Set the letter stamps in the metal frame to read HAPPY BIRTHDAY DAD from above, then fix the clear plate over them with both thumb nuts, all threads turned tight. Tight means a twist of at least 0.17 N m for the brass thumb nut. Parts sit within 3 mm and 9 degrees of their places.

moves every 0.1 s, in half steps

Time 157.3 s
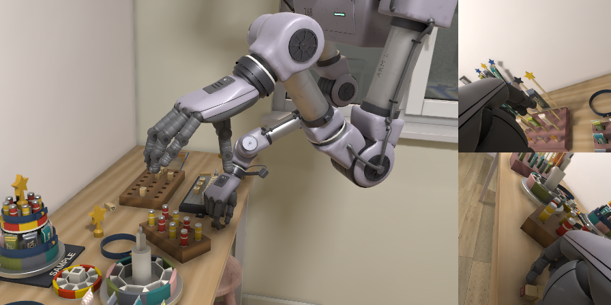C520 R503653528499600496435496424017t515523624i522567625m505543571r489540563l473538557e582558562 L491558397484599494592517535096t515512623i526395624m505394625r484394622l460398603e568569443

R500498500m500501503r500500503
R498492500498498498500t500499501
R494484502496496494500t499502501m500500501
R486478503493494482500t499504500m500500501
R480478505487490465500
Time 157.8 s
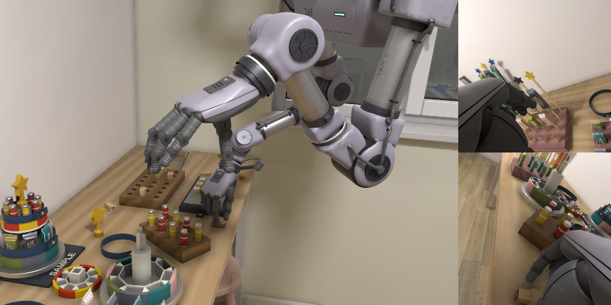C520 R502649528509599491438499422016t515524624i522567625m505543574r489540566l473537559e580559566 L492558397484599494592517535096t515512623i526395624m505394625r484394622l460398603e568569443

R468482505484486449500
R462490507480484437500
R460498506483482435500
R464502509484484437500
R472502505490488450500
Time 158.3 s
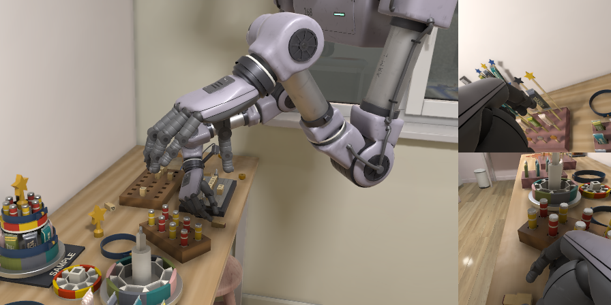C520 R495647529561578483454517413015t515526624i522567625m505544574r489540566l473537559e547566572 L491558397484599494592517535096t515512623i526395624m505394625r484394622l460398603e568569443

R482502503493490466500
R490502500497494482500
hold
hold
R502502500500502500500
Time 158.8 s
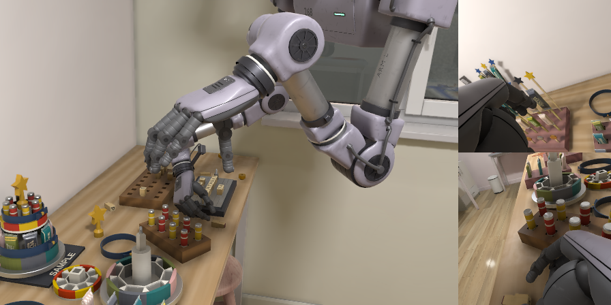C520 R493647529570569484459520411015t515526624i522567625m505544574r489540566l473537559e535566568 L491558397484599494592517535096t515512623i526395624m505394625r484394622l460398603e568569443

R508508500500512500500
R516516503500520500500
R518522505500518502500
R510522502500512502500
R504518500500506500500
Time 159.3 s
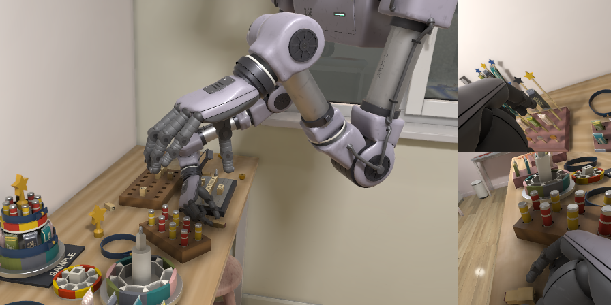C520 R496652529567570475448520417015t515526624i522567625m505544574r489540566l473537559e539566570 L491558397484599494592517535096t515512623i526395624m505394625r484394622l460398603e568569443

R500514498
hold
R500502500
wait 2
R500502500i500499500
R500504500t500504500i499496500
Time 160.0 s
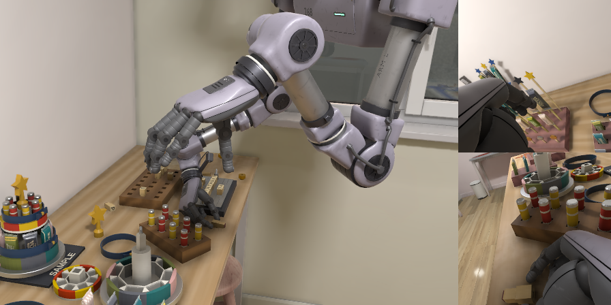C520 R496653529567570474448520417015t515526624i522567625m505544574r489540566l473537559e538566569 L491558397484599494592517535096t515512623i526395624m505394625r484394622l460398603e568569443

R500504500
Rt500504500i499495500
Rt500504500i499495500
Ri499495500
R500496500t500503500i499495500
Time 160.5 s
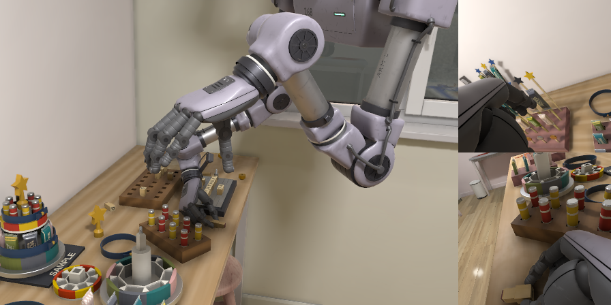C520 R496653529567570475448519417006t515531624i522560626m505544574r489540566l473537559e538566569 L491558397484599494592517535096t515512623i526395624m505394625r484394622l460398603e568569443

R500486500t501501500i500497499
R500466500t501508498i499492497m500500498r500500499l500501499
R502446500t501509497i499492496m500500497r500500497l500500497
R502436500500500502500t501508498i500494498m500500497
R502440500502498506500t501508497i499493497m500500497r500500497l500500498
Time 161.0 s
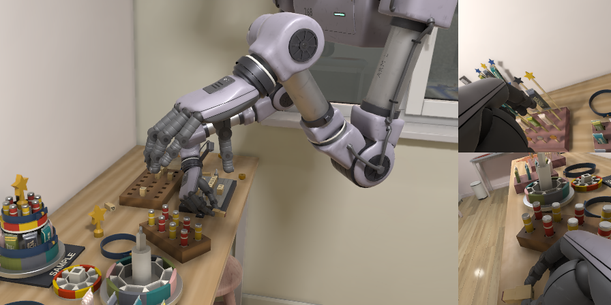C520 R496643529566571475448519417005t514532624i521559625m505544572r489540563l473538557e544564575 L491558397484599494592517535096t515512623i526395624m505394625r484394622l460398603e568569443

R502454498503492518500t502510497i499491497m500500497r500500497l500500498
R504472496507486534500t502511497i499489496m500500497l500500498
R506486494510480546500t502509498i499491497m500500497r500500497l500500498
R508492494510476554500t502507498i499492497m500500497r500501497l500501498
R510494494508476556500t502505499i500494498m500500497l500501498
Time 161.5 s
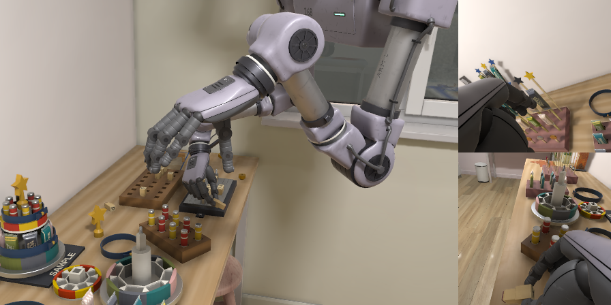C520 R496636529541591489455509411004t514532624i521559625m505544567r489540559l473538554e558562578 L491558397484599494592517535096t515512623i526395624m505394625r484394622l460398603e568569443

R512496496506476558500m500500497r500501498l500501498
R510498496502476560500r500501499
R510498498500476558500t501508498i499493498m500501498r500501499l500501499
R512498500498476558500r500501499
R512500500496476560500t501507498i499494498r500501499l500501499
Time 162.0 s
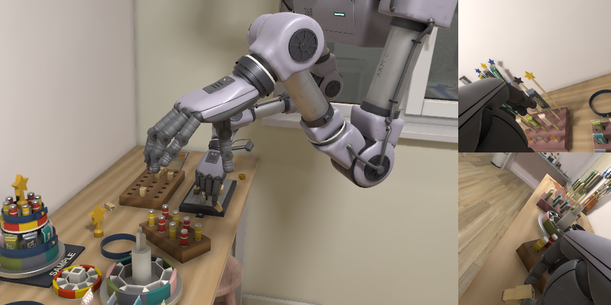C520 R497636528489599494477491403005t514532624i521559625m505544564r488542557l472539552e577557576 L491558397484599494592517535096t515512623i526395624m505394625r484394622l460398603e568569443

R512502500492474560500t502508498i500492497
R510504500488474558500t502510497i499490496
R508508504486476553500t502511497i499489496
R508512504486480547500t502514496i499487495m500500499
R506522504489484536500t503516495i499485494
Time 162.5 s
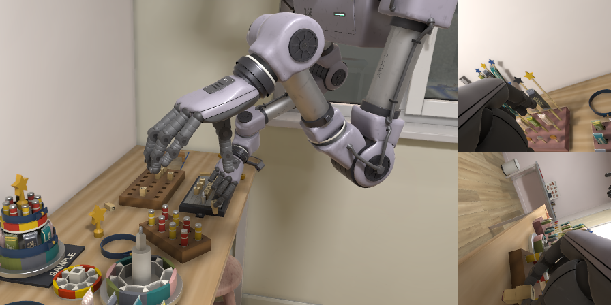C520 R498636528444579477507477403004t514532624i521558625m505545563r488542556l472540551e579550587 L491558397484599494592517535096t515512623i526395624m505394625r484394622l460398603e568569443

R502532502491490522500
R498536500496494512500i499484494
R498536500t503512497i499488496r500501499
R500526500t503506498i500494498
R500516500
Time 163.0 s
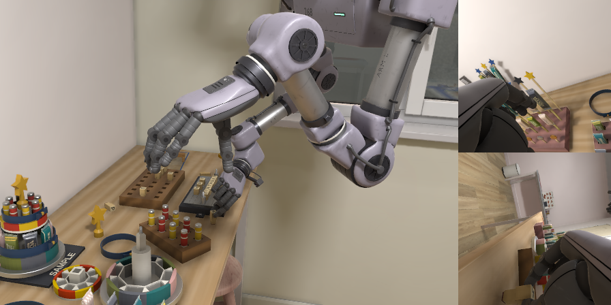C520 R498645528436572471514475404004t514532624i521558625m505545562r488543555l472540551e573553586 L491558397484599494592517535096t515512623i526395624m505394625r484394622l460398603e568569443

Rm500500501r500500501
Rr500499501
R500500500
hold
hold
R500504500
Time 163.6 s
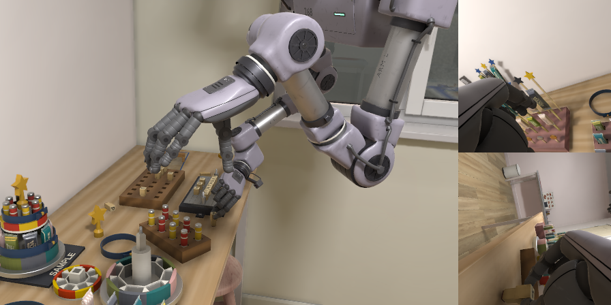C520 R498646528437572471514475404005t515532624i521559625m505545563r488543556l472540551e572554586 L491558397484599494592517535096t515512623i526395624m505394625r484394622l460398603e568569443

R500506500
R500508500
R500508500
R500498500t501507498i499492497
R500494500t501507499i499493498
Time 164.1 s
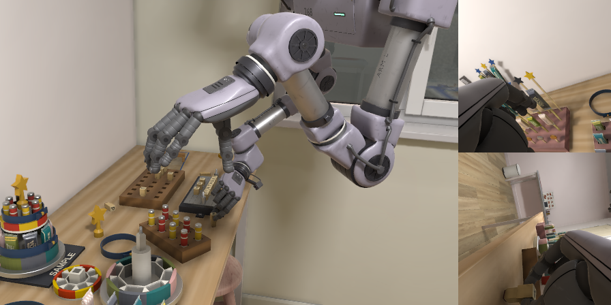C520 R498646528437572471514474404005t515532623i521559625m505545563r488543556l472540551e572554585 L491558397484599494592517535096t515512623i526395624m505394625r484394622l460398603e568569443

hold
hold
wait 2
Rt501505499i499494498
Rt501502499i500498499
Rt500499500i500501500
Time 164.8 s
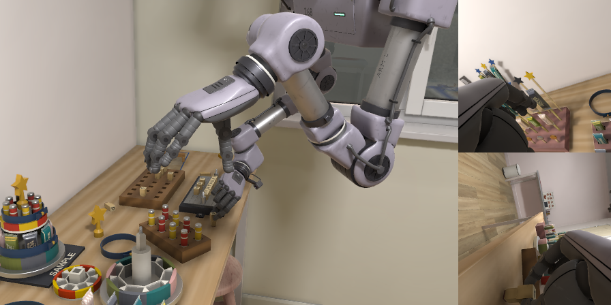C520 R498646528437572471514475404005t514532624i521559626m505545563r488543556l472540551e572554585 L491558397484599494592517535096t515512623i526395624m505394625r484394622l460398603e568569443

hold
Rt500499500i500501500
Rt500499500i500501500
Rt500497500i500503500
Rt500496500i500505500m500499503r500499503l500499502
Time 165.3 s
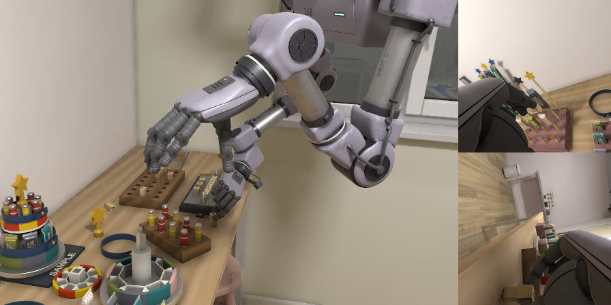C520 R498646528437572471514475404009t514530624i522561626m505545563r488543556l472540551e572554585 L491558397484599494592517535096t515512623i526395624m505394625r484394622l460398603e568569443

Rm500500506r500499505l500499504
Rm500500506r500499505l500499504
Rt501500500m500500506r500499505l500499505
R500494500500500498500m500499505r500499505l500499504
R500488500502500494500m500499504r500499504l500499504
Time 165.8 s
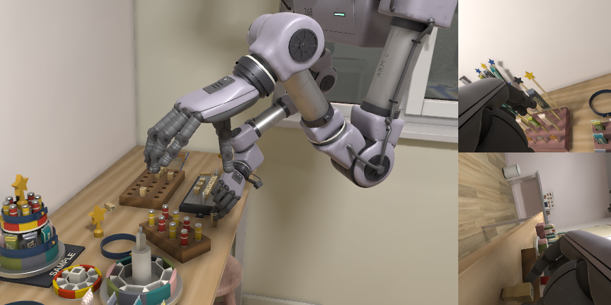C520 R498646528437572471514474404013t515527624i522566626m505544572r489541564l473538557e572554585 L491558397484599494592517535096t515512623i526395624m505394625r484394622l460398603e568569443

R498480498507500482500
R494474496511498468500
R490474496516500457500
R488480500520502447500
R486488501522502443500
